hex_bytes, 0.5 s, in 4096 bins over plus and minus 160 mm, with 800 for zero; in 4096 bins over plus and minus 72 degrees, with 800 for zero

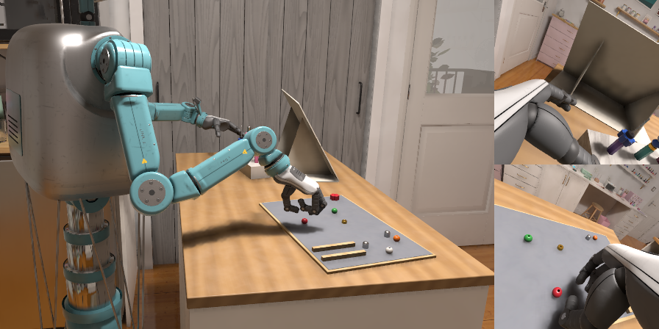R 149 425 1069, 6 98 16, 94 0 -35, 12, tips 17 28 106, 18 66 108, 7 44 74. L -56 368 1757, 48 37 -80, -82 -12 -55, 96, tips 15 12 123, 21 -106 124, 4 -106 125. Base. Camera 463, 0 27 96, 100 -2 0

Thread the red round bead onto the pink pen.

87580898B800800800DB58007F27FD7F380C801800800800800800800800800800000800800800800800800800800800800800800
